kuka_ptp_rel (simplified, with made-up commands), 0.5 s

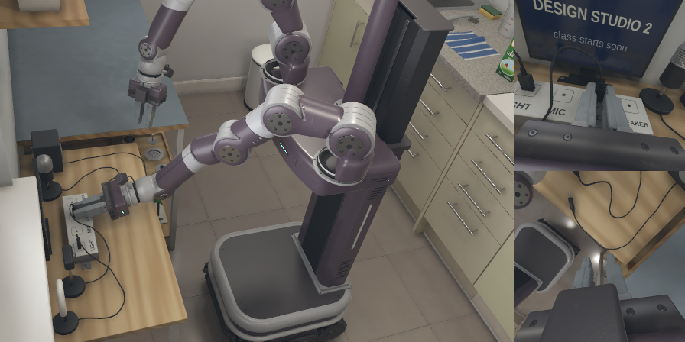R joints 13 25 38 95 36 20 -98, 442 -232 776, 14 18 -97, 78 -63 0, 22. L joints -31 86 45 17 -138 51 -22, 650 -30 668, 98 2 -22, 2 -100 0, 15. Torso joints 621. Base. Camera 694 983 1806, -34 -64 -69, -93 33 15

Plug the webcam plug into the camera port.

L: PTP_REL {A1 -0.05, A2 0.03, A3 -0.06, A4 0.03, A5 0.16, A6 0.05, A7 -0.11}
L: GRIP(26.7)
